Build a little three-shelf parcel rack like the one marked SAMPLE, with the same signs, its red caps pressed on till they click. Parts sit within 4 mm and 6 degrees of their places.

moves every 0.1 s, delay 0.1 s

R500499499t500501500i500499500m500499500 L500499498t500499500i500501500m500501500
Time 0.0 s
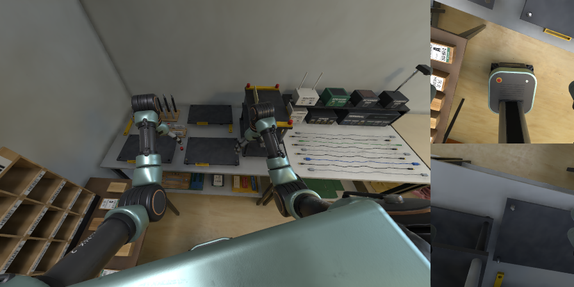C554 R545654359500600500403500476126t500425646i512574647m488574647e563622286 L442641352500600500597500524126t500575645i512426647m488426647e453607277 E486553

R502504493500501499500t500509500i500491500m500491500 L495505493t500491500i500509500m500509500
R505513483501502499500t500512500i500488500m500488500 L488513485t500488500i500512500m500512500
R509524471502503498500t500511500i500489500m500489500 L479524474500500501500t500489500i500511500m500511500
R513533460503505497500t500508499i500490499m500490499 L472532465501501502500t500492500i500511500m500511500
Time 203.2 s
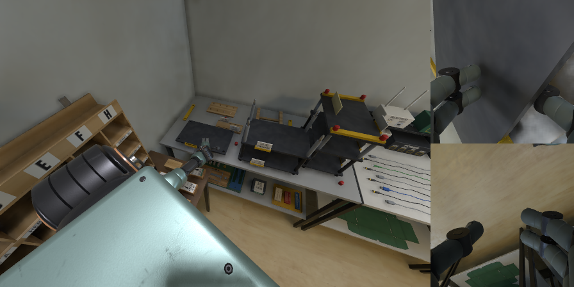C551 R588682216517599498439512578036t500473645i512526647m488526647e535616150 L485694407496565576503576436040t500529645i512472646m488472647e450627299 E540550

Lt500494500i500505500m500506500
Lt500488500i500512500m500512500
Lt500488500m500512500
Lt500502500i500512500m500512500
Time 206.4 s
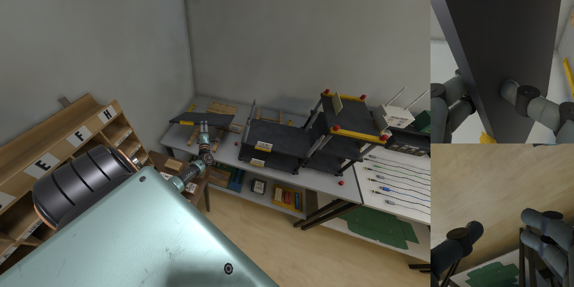C551 R588682216517598498439512578036t500473645i512526647m488526647e535616150 L485643410494484599499599516004t500507639i512486647m488485646e445629290 E540550

L502449484508497501500
L503450479510495502500t500482493
L504452475511494502500
L504453473512493502500
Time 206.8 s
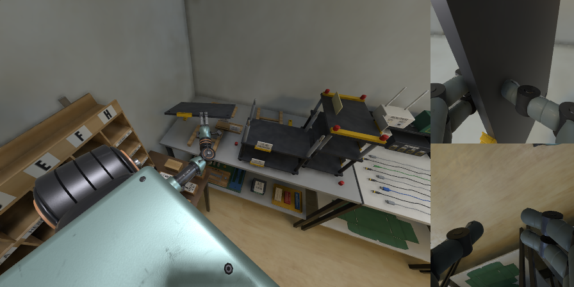C551 R588682216517598498439512578036t500473645i512526647m488526647e535616150 L486623402489475596495597525004t500507639i512486647m488486646e443629285 E540550

L504455472513493503500i500532479m500533478
L504458472513493503500
L504465476511494503500t500483494
L503475482509496502500
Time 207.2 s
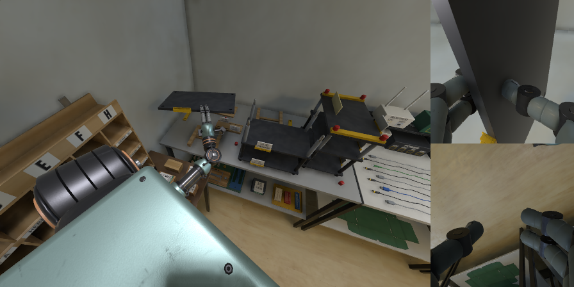C551 R588682216517598498439512578036t500473645i512526647m488526647e535616150 L488607392481461590489592537004t500507639i512486647m488486646e447631279 E540550

L501486490506498501500
hold
L499497499
L499497499503500501500i500532478m500533477
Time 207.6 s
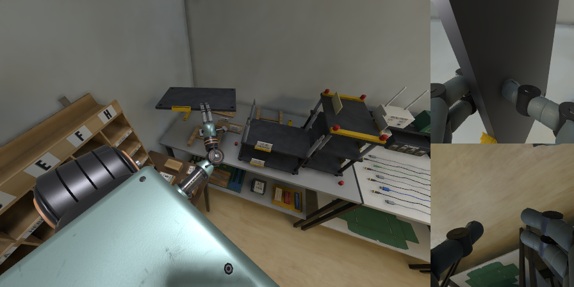C551 R588682216517599498439512578036t500473645i512526647m488526647e535616150 L488604389479458588488591540005t500508639i512486647m488486646e448631278 E540550

hold
L499497499503500501500
hold
hold
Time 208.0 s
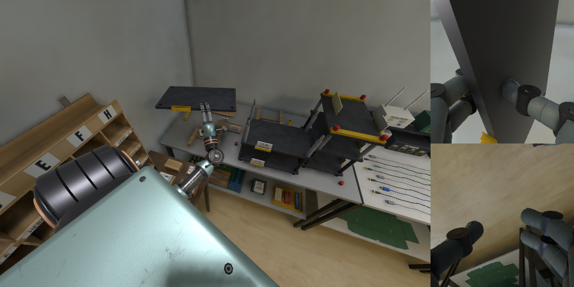C551 R588682216517599498439512578036t500473645i512526647m488526647e535616150 L488604390479457588487590541004t500508639i512486647m488486646e448631278 E540550

Li500533477m500534477
hold
hold
L499496497
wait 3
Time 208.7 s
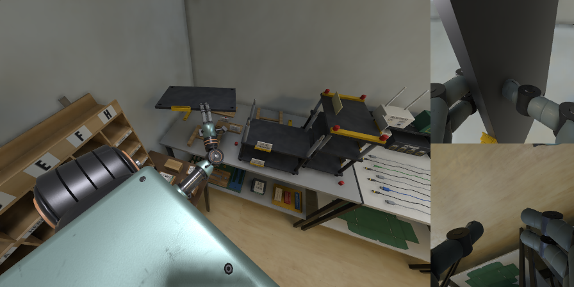C551 R588682216517599498439512578036t500473645i512526647m488526647e535616150 L488604389479457588487590541004t500508640i512486646m488486646e448631278 E540550

hold
B502495498
B507485494
B513473490
B517463487
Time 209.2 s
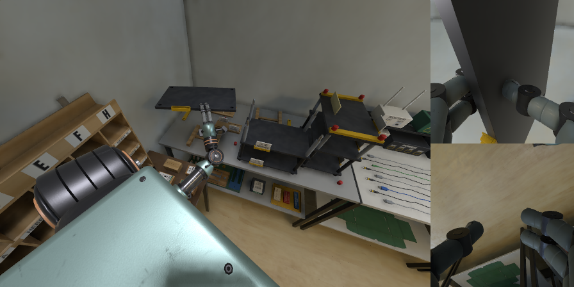C551 R589681215518598498439513578036t500473645i512526647m488526647e539616149 L489604389479457588488590541005t500508640i512486646m488486646e453631277 E540550

L508496497 B521454484
B524446481
B526441479
B527438477
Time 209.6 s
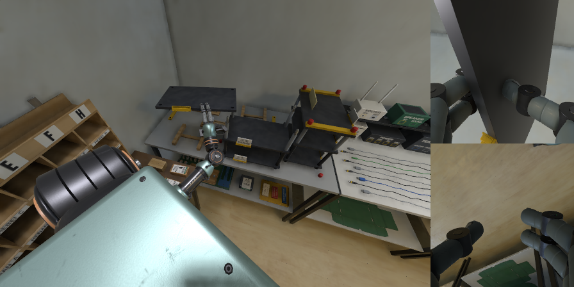C551 R588682215517598498439513578036t500473645i512526647m488526647e539616148 L488604389479457588487590541005t500508640i512486646m488486646e452631277 E540550

B527439478
B526441478
B525444479
B523448481
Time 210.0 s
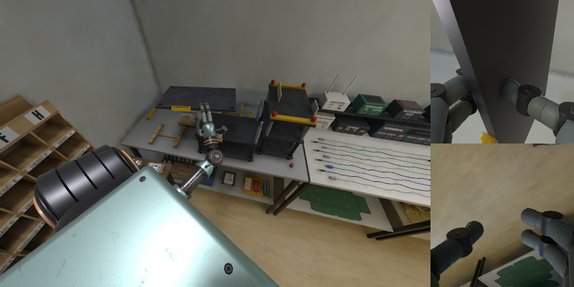C551 R587682216517599498439512578036t500473645i512526647m488526647e537616149 L488604389479457588487590541005t500508640i512486646m488486646e450631277 E540550

B521455484
B516464487
Lt500482493i500533476m500534476 B512473490
L495498500502500501500 B507485494
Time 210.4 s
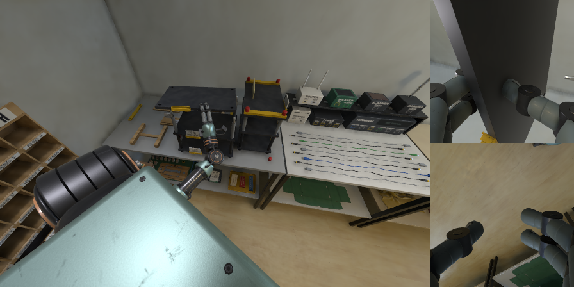C551 R587682216517599498439512578036t500473645i512526647m488526647e534616150 L487604389479457588487590541005t500508640i512486646m488486646e447631278 E540550

hold
hold
hold
hold
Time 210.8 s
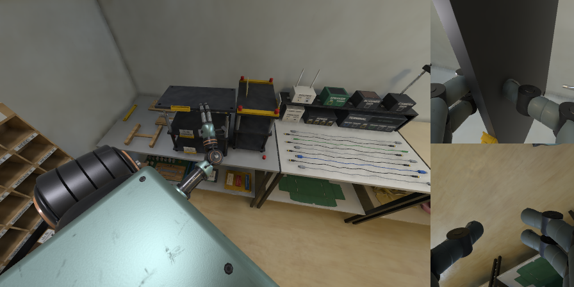C551 R587682216517598498439512578036t500473645i512526647m488526647e535616150 L487604389479457588487590541005t500508640i512486646m488486646e447631278 E540550

hold
hold
hold
hold
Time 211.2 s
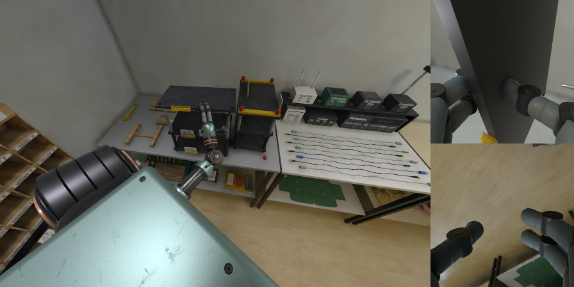C551 R587682216517599498439512578036t500473645i512526647m488526647e535616150 L488604389480457588487590541005t500508640i512486646m488486646e447631278 E540550

hold
hold
L498500510501499501500
L497503520499499502500
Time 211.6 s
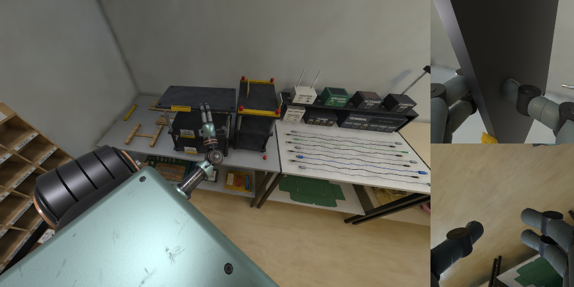C551 R588682216517598498439512578036t500473645i512526647m488526647e535616150 L488604389479457588487590541005t500508640i512486646m488486646e448631279 E540550

L496504524499499502500
L496503521499499501500
L497500511
hold
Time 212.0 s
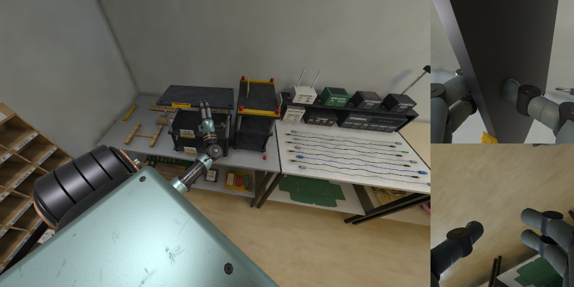C551 R588682215517599498439512578036t500473645i512526647m488526647e535616150 L486607399479460589485592537005t500508640i512486646m488486646e447630286 E540550

L500496497
hold
hold
hold
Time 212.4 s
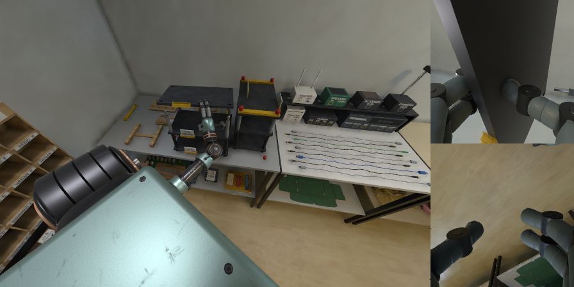C551 R588682216517598498439512578036t500473645i512526647m488526647e535616150 L486607399478460589485592537005t500508640i512486646m488486646e447630286 E540550

hold
L500497499
hold
hold
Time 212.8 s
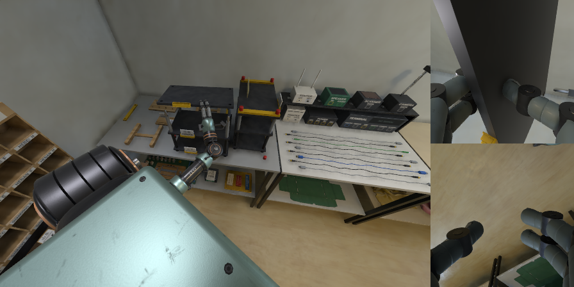C551 R588682216517598498439512578036t500473645i512526647m488526647e535616150 L486607399478460589485592537005t500508640i512486646m488486646e448630286 E540550

hold
L498502499502503500500
L497508500502506500500
L497511500502505501500
L498509499
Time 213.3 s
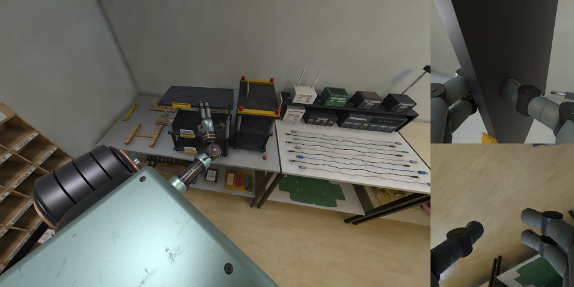C551 R588682216517599498439512578036t500473645i512526647m488526647e535616150 L486610400483460590487592538005t500508640i512486646m488486646e444629286 E540550

L499508499
L500508498502500500500
L500510498
L500511498
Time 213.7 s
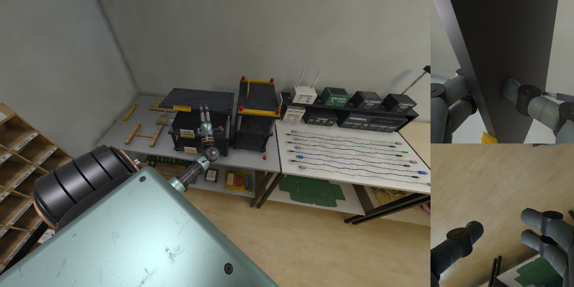C551 R588682216517599498439512578036t500473645i512526647m488526647e535616150 L486615400484461590488592538005t500508640i512486646m488486646e446630285 E540550

L499511498501500500500
L499510498499500499500
L499508498495499498500
L500505498491499497500
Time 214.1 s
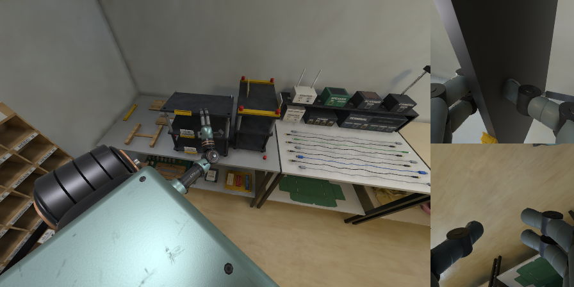C551 R588682216517598498439512578036t500473645i512526647m488526647e535616150 L486621400483463592489593535004t500508640i512487646m488486646e447630284 E540550

L500505497489500496500
L500506497489500496500t500480491i500531477
L499508497489500496500
L499507498491500496500t500477489
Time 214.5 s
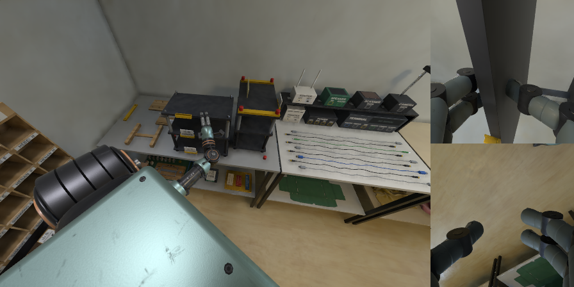C551 R588682216517599498439512578036t500473645i512526647m488526647e535616150 L486624400481480596494598519005t500511642i512489644m488489645e446630282 E540550

L500504498494500497500
Lt500473486i500528481m500529479
hold
hold
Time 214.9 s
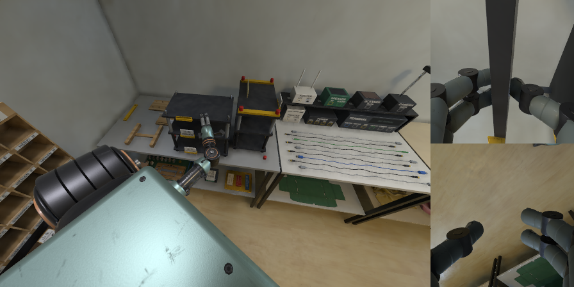C551 R588682216517599498439512578036t500473645i512526647m488526647e535616151 L486626399480489597498599511005t500513643i512490643m488490644e446630282 E540550

L499501500500500500500t500479490i500521487m500523486
Lt500493497i500508496m500508496
Lt500501500i500499500m500499500
Lt500502500i500498500m500498500
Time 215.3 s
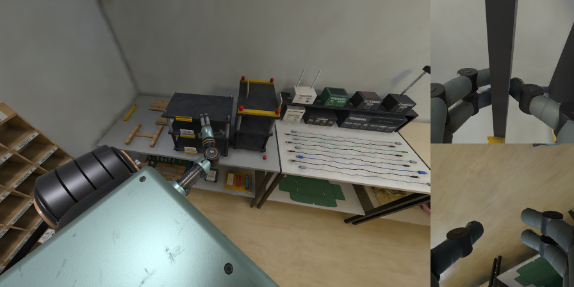C550 R588682216517599498439512578036t500473645i512526647m488526647e535616151 L486627400480489597498599511008t500513643i512488643m488488644e446630282 E540550

Lt500503500i500498500m500498500
Lt500504500i500497500m500497500
Lt500512501i500488501m500487501
L500499499t500512502i500485503m500485502
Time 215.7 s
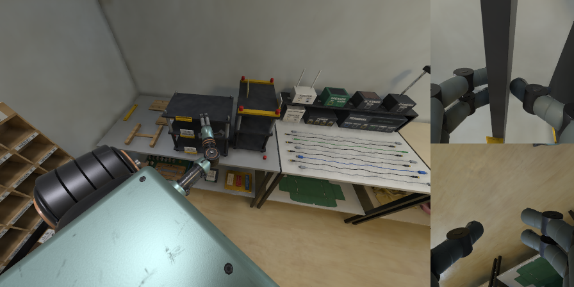C551 R588682216517599498439512578036t500473645i512526647m488526647e535616151 L486627400480489597498599511018t500519644i512483644m488483645e446630282 E540550

Li500489503m500489502
Lt500505501
hold
hold
L500499498
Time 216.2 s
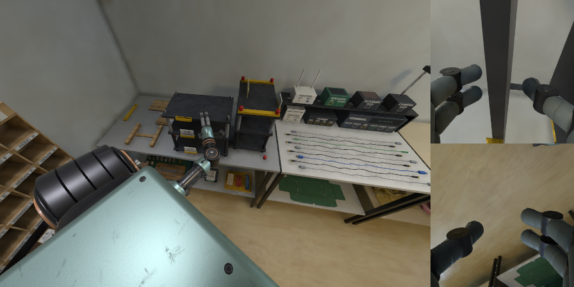C551 R588682216517599498439512578036t500473645i512526647m488526647e535616151 L486627399480489597498599511039t500528645i512472647m488473646e446630282 E540550

L501499488
L504499476
L507499464
L506496460500499499500t500498500i500503500m500502500
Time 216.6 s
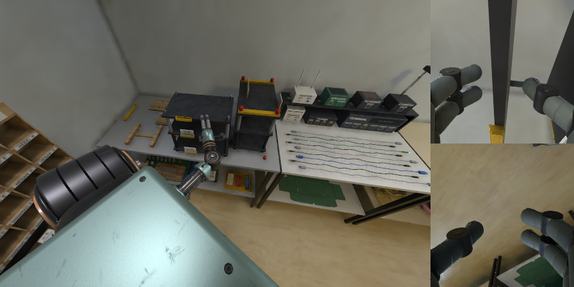C551 R588682216517598498439512578036t500473645i512526647m488526647e535616150 L488627391480489597498599511039t500529645i512472647m488473647e448631273 E540550

L496487466497496494500t500494499i500506499m500505499
L484475479494492488500t500498500i500502500m500502500
L474462499492489483500t500492498i500507498m500506499
L471456517489488480500t500501500i500499500m500499500
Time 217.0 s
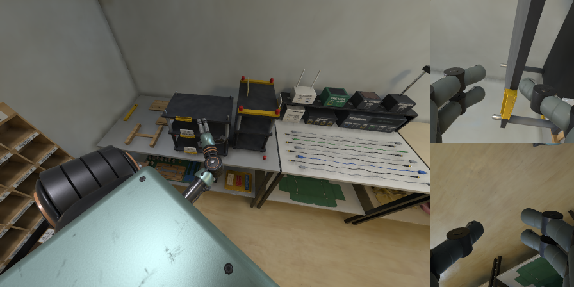C550 R588682216517599498439512578036t500473645i512526647m488526647e535616151 L482618382470500595513599504031t500524645i512477646m488476646e448631268 E540550

L473457532486489479500t500502501
L476465542484489480500m500498501
L475479547481489482500
L473494544480489485500
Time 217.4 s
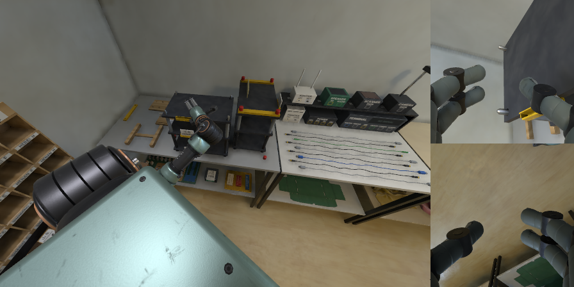C551 R588682216517599498439512578036t500473645i512526647m488526647e535616150 L471604398460531586541590487033t500526646i512476646m488475647e438622304 E540550

L476503531484491489500
L482506518489493493500
L491505507
L497501501498499499500
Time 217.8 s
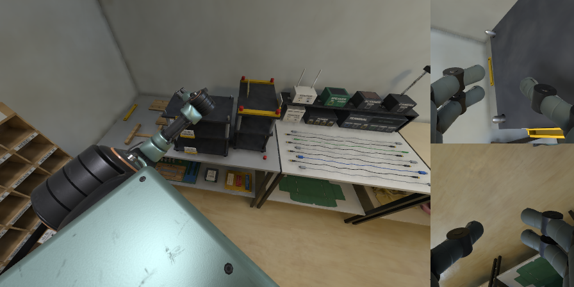C551 R588682216517598498439512578036t500473645i512526647m488526647e535616150 L463607407456549575552582477034t500526646i512476646m488475647e433611319 E540550

hold
hold
L500499499
hold
B501502500
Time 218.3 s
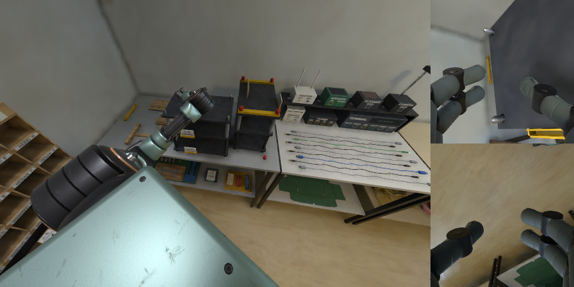C551 R588682216517598498439512578036t500473645i512526647m488526647e535616150 L463607407456549575552582477034t500526646i512476646m488475647e432611319 E540550

B503508502
B506517504
B510527507
B513535509
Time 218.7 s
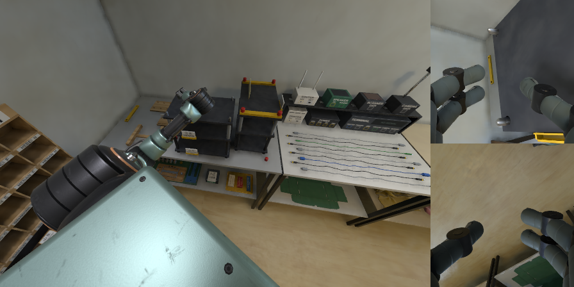C550 R587683217517599498439512578036t500473645i512526647m488526647e534616152 L463606408456549575552582477034t500526646i512476646m488475647e431611321 E540550

B515543511
B518550512
B520556513
B522561515
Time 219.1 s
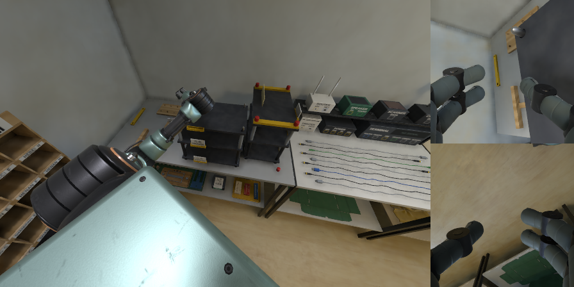C550 R588682216517599498439512578036t500473645i512526647m488526647e535616151 L463607407456549575552582477034t500526646i512476646m488475647e432611320 E540550

B523565516
B524567517
B524568517
B523567517
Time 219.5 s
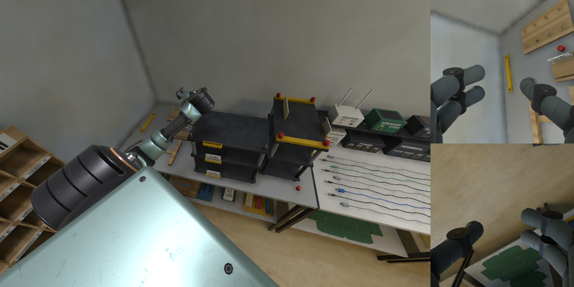C551 R588682215517598498439513578036t500473645i512526647m488526647e535616150 L463607407456550575552582477034t500526646i512476646m488475647e432611318 E540550

B523567517
B522564516
B521559514
B520554513
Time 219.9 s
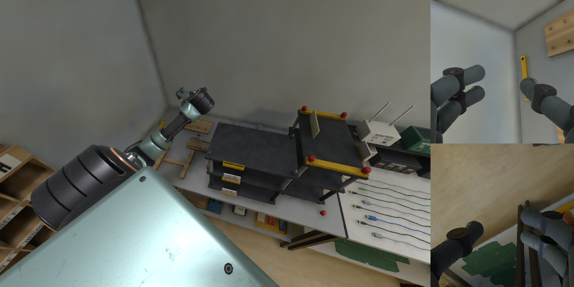C551 R588682215517598498439513578036t500473645i512526647m488526647e535616150 L463607407456550575552582477034t500526646i512476646m488475647e433611318 E540550

B517547512
B514540511
B511532508
B509524506
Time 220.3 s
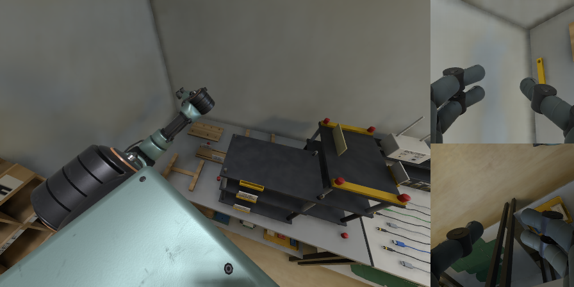C551 R588682215517598497439513578036t500473645i512526647m488526647e536616149 L464607407456550575552582477034t500526646i512476646m488475647e433611318 E540550

B506515504
hold
hold
hold
